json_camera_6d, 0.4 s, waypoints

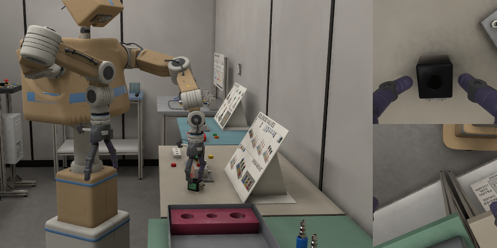R -264 144 1426, 0 98 18, 43 -16 89, 126, tips 0 -74 146, 0 74 147. L 34 209 1749, -1 98 19, 55 -15 82, 53, tips 0 35 146, 0 -34 147. Base. Camera 1426, 1 -98 -19
{"right": {"position": [-0.264, 0.144, 1.426], "rotation": [-0.904, -0.082, 0.419, 0.427, -0.163, 0.889], "gripper": 0.126, "thumb": [0.000, -0.074, 0.146], "index": [0.000, 0.074, 0.147]}, "left": {"position": [0.034, 0.209, 1.749], "rotation": [-0.838, -0.116, 0.533, 0.546, -0.152, 0.824], "gripper": 0.053, "thumb": [0.000, 0.035, 0.146], "index": [0.000, -0.034, 0.147]}, "base": [0.000, 0.000, 0.000]}

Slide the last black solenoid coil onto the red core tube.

{"right": {"position": [-0.263, 0.144, 1.426], "rotation": [-0.904, -0.089, 0.418, 0.427, -0.162, 0.889], "gripper": 0.126, "thumb": [0.000, -0.074, 0.146], "index": [0.000, 0.074, 0.147]}, "left": {"position": [0.034, 0.221, 1.752], "rotation": [-0.838, -0.111, 0.534, 0.545, -0.152, 0.824], "gripper": 0.056, "thumb": [0.000, 0.036, 0.147], "index": [0.000, -0.036, 0.147]}, "base": [0.000, 0.000, 0.000]}
